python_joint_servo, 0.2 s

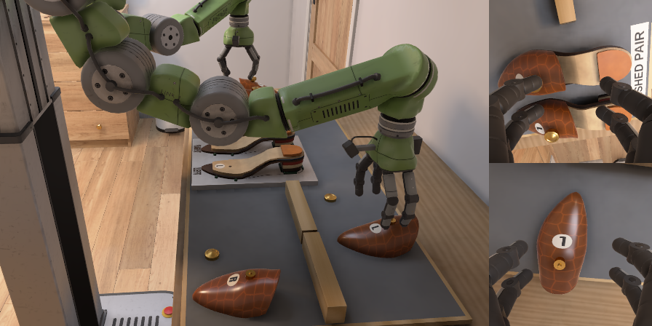R joints 6 23 35 52 125 142 22, 605 -247 95, -1 0 -100, -13 99 1, 90, tips 18 -53 147, 18 53 147, -18 53 147, -18 -53 147. L joints 41 -18 82 48 59 -146 4, 392 471 125, 0 0 -100, -97 23 0, 61, tips 19 38 146, 18 -38 146, -18 -39 147, -18 38 147. Torso joints 709. Base. Camera 285 -928 565, 8 87 -48, 100 -9 1
right.servo_j([0.098, 0.400, 0.603, 0.907, 2.182, 2.473, 0.382])
right.gripper.move(0.090)
right.move_thumb(0.018, -0.053, 0.147)
right.move_index(0.018, 0.053, 0.147)
right.move_middle(-0.018, 0.053, 0.147)
right.move_ring(-0.018, -0.053, 0.147)
left.servo_j([0.723, -0.311, 1.440, 0.831, 1.029, -2.556, 0.077])
left.gripper.move(0.061)
left.move_thumb(0.019, 0.038, 0.146)
left.move_index(0.018, -0.038, 0.146)
left.move_middle(-0.018, -0.039, 0.147)
left.move_ring(-0.018, 0.038, 0.147)
torso.move(0.709)
base.move(0.000, 0.000, 0.000)

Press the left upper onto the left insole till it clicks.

right.servo_j([0.121, 0.438, 0.551, 0.913, 2.205, 2.442, 0.495])
left.move_index(0.018, -0.039, 0.146)
left.move_middle(-0.018, -0.038, 0.147)
